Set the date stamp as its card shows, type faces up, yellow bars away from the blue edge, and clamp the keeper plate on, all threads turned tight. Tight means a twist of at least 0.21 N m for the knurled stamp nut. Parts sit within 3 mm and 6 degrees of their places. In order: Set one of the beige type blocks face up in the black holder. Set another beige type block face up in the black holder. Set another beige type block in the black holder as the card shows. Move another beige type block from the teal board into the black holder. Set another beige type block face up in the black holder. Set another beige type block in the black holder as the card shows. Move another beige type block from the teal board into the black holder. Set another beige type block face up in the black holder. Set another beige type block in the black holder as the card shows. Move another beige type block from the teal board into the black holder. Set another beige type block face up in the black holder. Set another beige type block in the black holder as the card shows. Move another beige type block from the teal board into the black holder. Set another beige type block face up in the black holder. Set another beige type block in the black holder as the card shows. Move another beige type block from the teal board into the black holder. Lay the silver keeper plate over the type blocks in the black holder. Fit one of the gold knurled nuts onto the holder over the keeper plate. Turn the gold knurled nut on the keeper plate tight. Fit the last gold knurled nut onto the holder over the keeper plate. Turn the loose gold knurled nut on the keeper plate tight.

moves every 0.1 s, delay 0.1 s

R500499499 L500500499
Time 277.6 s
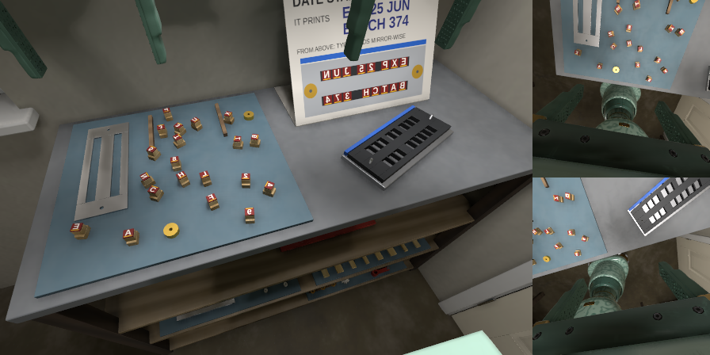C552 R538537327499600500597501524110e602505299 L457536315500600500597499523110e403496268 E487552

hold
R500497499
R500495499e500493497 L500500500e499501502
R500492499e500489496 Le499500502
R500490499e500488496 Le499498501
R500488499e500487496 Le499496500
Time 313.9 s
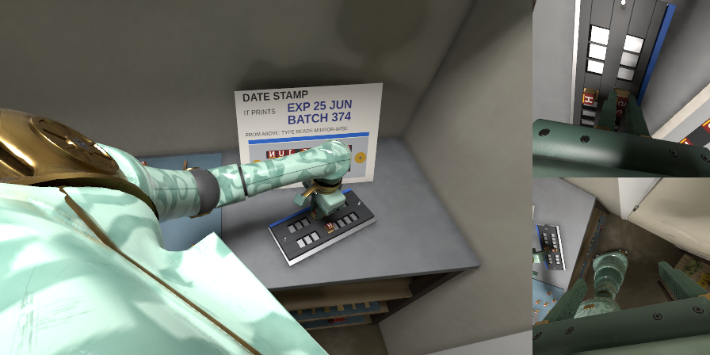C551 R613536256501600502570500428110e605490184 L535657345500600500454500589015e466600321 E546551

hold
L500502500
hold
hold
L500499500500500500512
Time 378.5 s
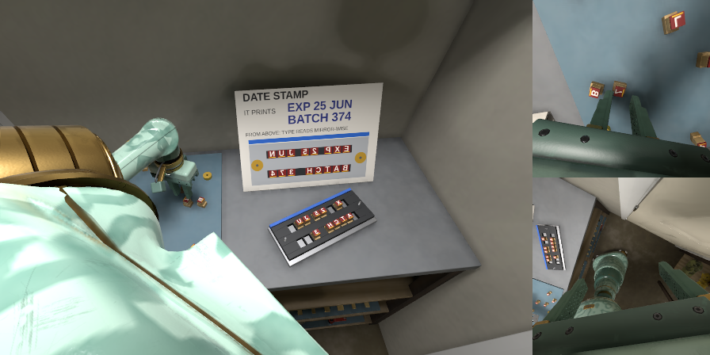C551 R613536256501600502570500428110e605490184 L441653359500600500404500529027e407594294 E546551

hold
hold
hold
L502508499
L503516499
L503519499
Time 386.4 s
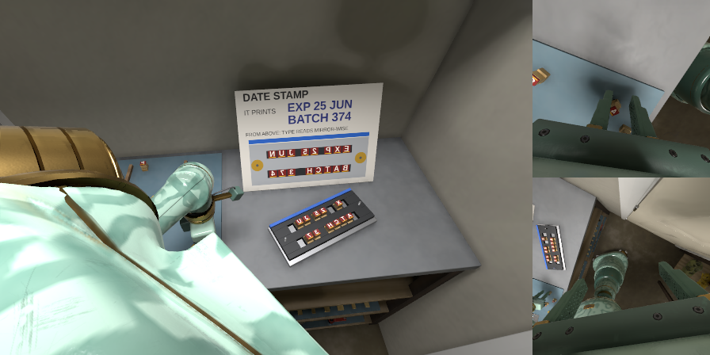C551 R613536256501600502570500428110e605490184 L462651322500600500525500403027e416603266 E546551

L435500494500507500500e472469472
L435500494500507501500e478471473
L435500494500506501500e484473476
L436500494500506500500e491479478
L435500494500507500500e502492479
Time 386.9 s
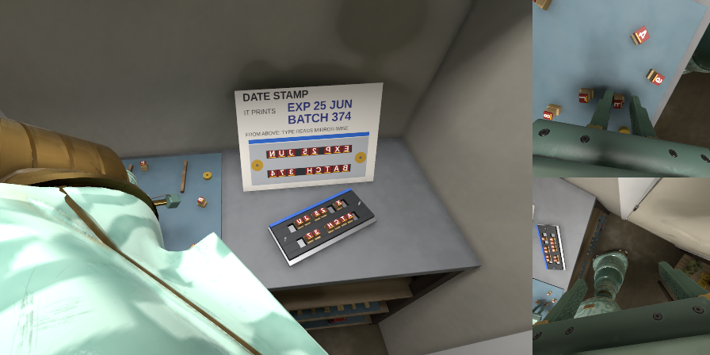C551 R613536256501600502570500428110e605490184 L428651319500600500514500401027e402587252 E546551

L436500494500507501500e511504483
L436500494500507501500e506502491
L436500494500507501500e503502498
L436501494500507501500e501503504
L438502494500506500500e496500509
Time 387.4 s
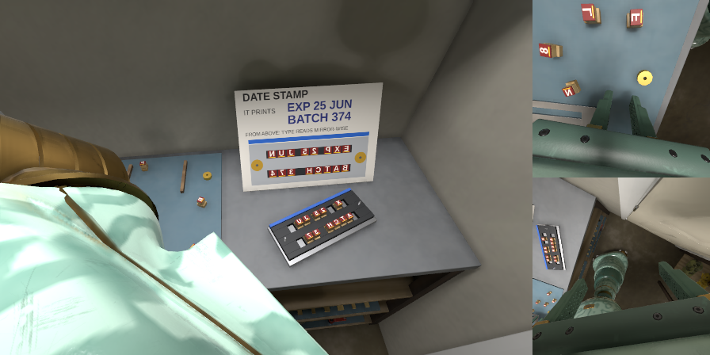C551 R613536256501600502570500428110e605490184 L393651317500600500501500400027e403585245 E546551

L443502495500506500500e491496512
L451502496500505501500e491496513
L464503497500504501500
L476503498500503501500
L489503499
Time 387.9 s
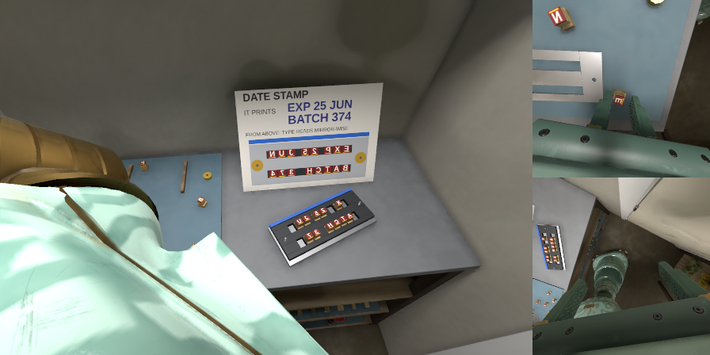C551 R613536256501600502570500428110e605490184 L366652314501600501492501400027e400584251 E546551

hold
hold
hold
hold
hold
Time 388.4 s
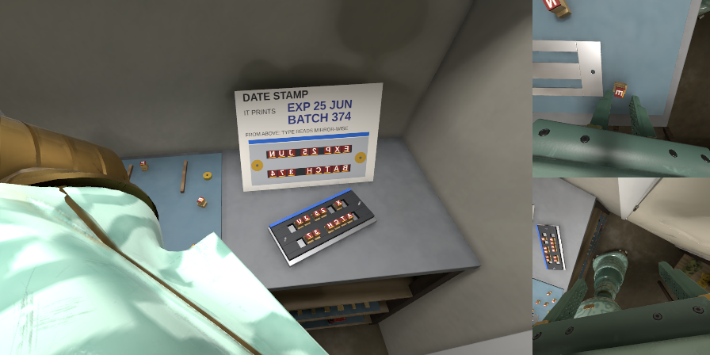C551 R613536256501600502570500428110e605490184 L363653314500600500491500400027e399584252 E546551

hold
L501500500
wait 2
L500501500
L498509502
L497517503
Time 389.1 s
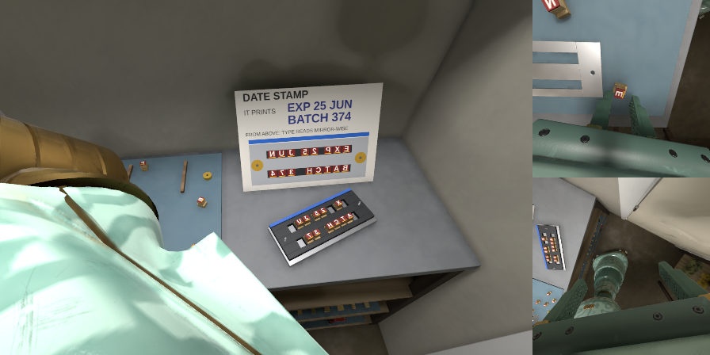C551 R613536256501600502570500428110e605490184 L363653314500600500491500400027e399584252 E546551

L497519502499501500500
L499517501
L500511500
L500505500501500500473
L500501499
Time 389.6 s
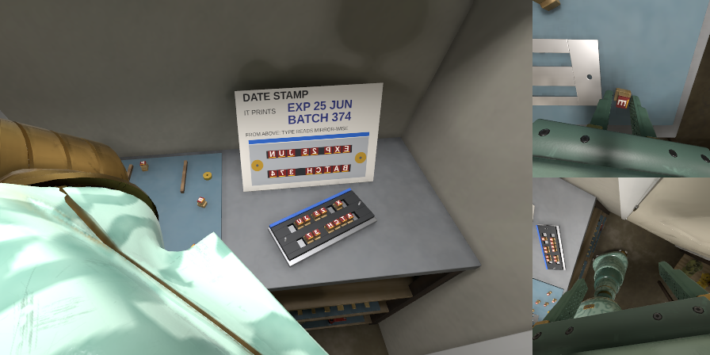C551 R613536256501600502570500428110e605490184 L362661315500600500490500401027e400587256 E546551

hold
hold
L500497500
L500486500
L503474501500499500500e496492492
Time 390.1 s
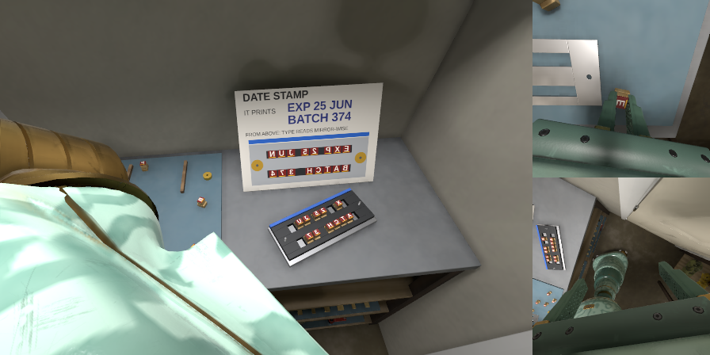C551 R613536256501600502570500428110e605490184 L362661314500600500490500400015e401587256 E546551

L523472505500498500500
L545478510500496500500
L559487512499495500500
L565495514499494499500e508508496
L567499515500494499500e510512501
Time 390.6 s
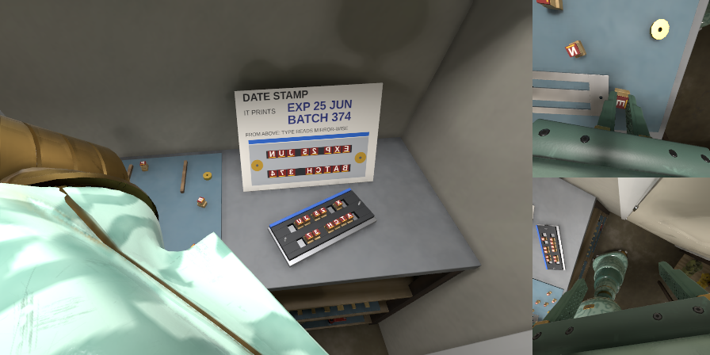C551 R613536256501600502570500428110e605490184 L381650319499600500496500400015e401585250 E546551

L568500515500494499500e509513505
L568501514500495499500e508513510
L568501514500495499500e508515516
L567500515500494499500e509517521
L567500515500494499500e511519526
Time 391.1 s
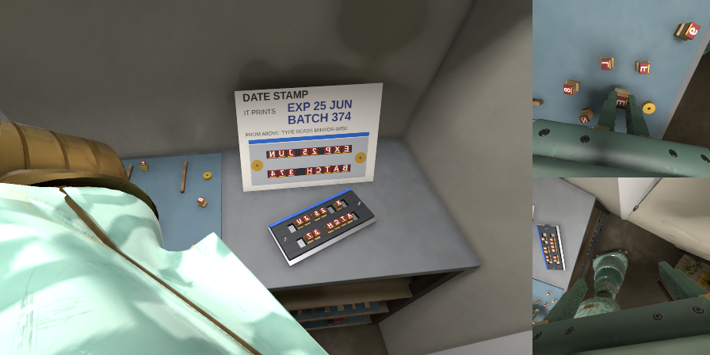C551 R613536256501600502570500428110e605490184 L416650326499600500506500400015e405592253 E546551

L567500515500494499500e514520530
L567500515500495499500e518521533
L566500514500495500500e522521536
L566500514500494500500e527521537
L566499514500494499500e533520538
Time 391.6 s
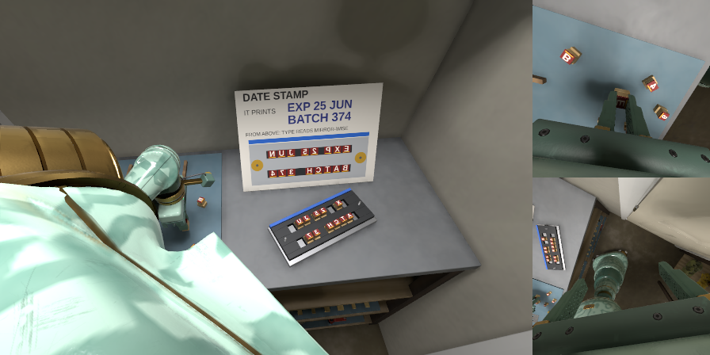C551 R613536256501600502570500428110e605490184 L451650334499600500516500401015e414602269 E546551

L566499514500494499500e539519536
L566500514500494499500e545517534
L566500514500494499500e550514531
L566499514500495499500e553511527
L566499514501495500500e556507524
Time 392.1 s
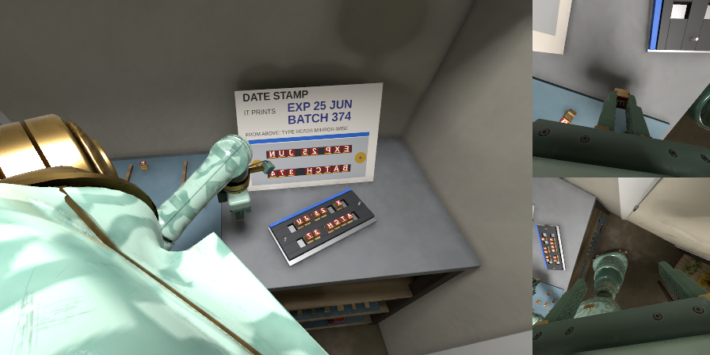C551 R613536256502600502570500428110e605490184 L482650341500600499526499403015e435612288 E546551

L566499514501494500500
L566499513500494499500
L566500513500494499500
L566500513501494499500
L566500513501494499500
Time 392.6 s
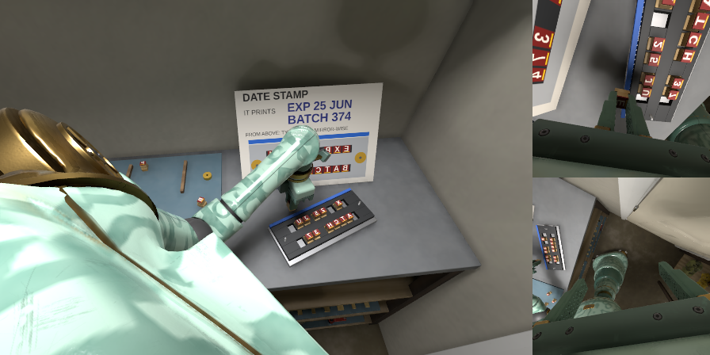C551 R613536256502600502570500428110e605490184 L520650349499600499537500407015e465611301 E546551

L565500513501495499500
L560501512500495499500
L553503511500495498500
L540505508
L526506505501498499500
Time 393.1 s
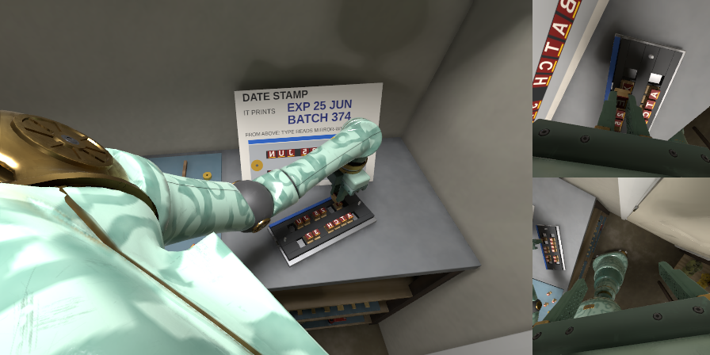C551 R613536256501600502570500428110e605490184 L549650355499600499545500411015e491598313 E546551

L513504502
L504502500
hold
hold
hold
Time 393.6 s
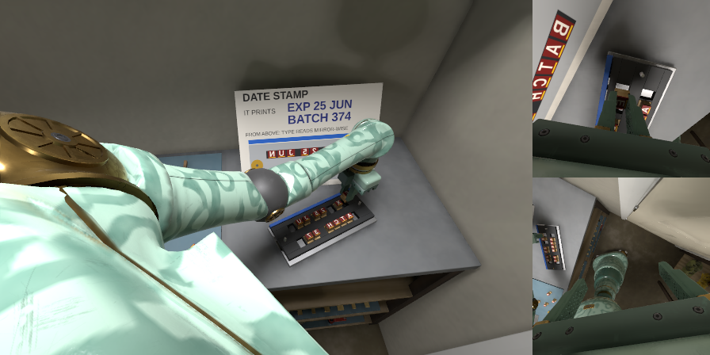C551 R613536256501600502570500428110e605490184 L556651357500600500546500411015e497593315 E546551

hold
hold
L499500499
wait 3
L500505500
L501511499
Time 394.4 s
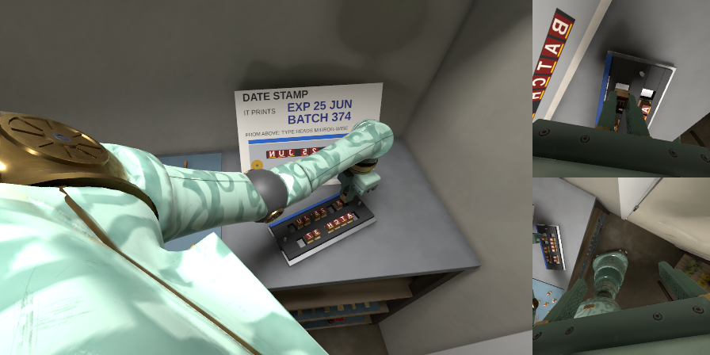C551 R613536256501600502570500428110e605490184 L556652357500600500546500411015e497593315 E546551

L500513499
L500512499
L499510500
L500508500
L500505500
